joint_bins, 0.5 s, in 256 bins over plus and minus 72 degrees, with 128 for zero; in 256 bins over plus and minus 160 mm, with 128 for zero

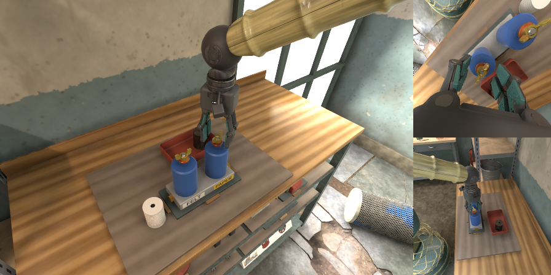R joints 152 3 34 99 -18 -60 83, 674 74 198, -1 0 -100, 68 73 0, 56. Torso joints 470. Camera 247 271 593, 71 -27 -65, -35 -94 1

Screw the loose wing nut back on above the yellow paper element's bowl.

112 145 152 128 97 116 39 127 127
